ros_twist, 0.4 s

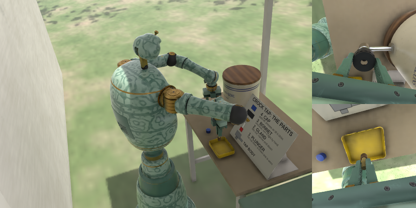R 308 -277 127, -1 1 -100, -30 -95 0, 10. L 458 -60 155, 1 0 -100, 85 -52 1, 49. Base. Camera -660 -1300 1341, 41 72 -56, 82 -56 -13

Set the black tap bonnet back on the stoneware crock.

right_twist: {linear: {x: 0.000, y: 0.000, z: 0.000}, angular: {x: 0.00, y: 0.00, z: 0.00}}
right_gripper: {position: 0.000}
left_twist: {linear: {x: -0.001, y: -0.002, z: -0.023}, angular: {x: 0.00, y: 0.00, z: 0.00}}
left_gripper: {position: 0.037}
cmd_vel: {linear: {x: 0.000, y: 0.000}, angular: {z: 0.000}}
